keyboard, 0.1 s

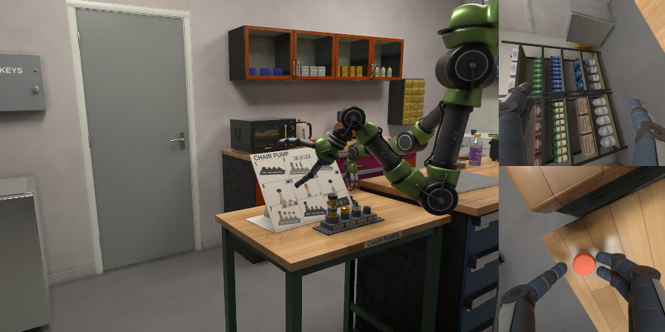R 565 510 1996, 0 100 0, 18 0 -98, 40, tips 0 -29 145, 12 28 146, -12 28 147. L 129 209 1140, -92 34 19, 33 94 -6, 126, tips 0 75 145, 12 -74 147, -12 -74 147. Base. Camera 537, 0 19 98, 100 2 0

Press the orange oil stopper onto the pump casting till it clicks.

R> x29 thumb 0 2 0 index 0 -2 0 middle 0 -2 0
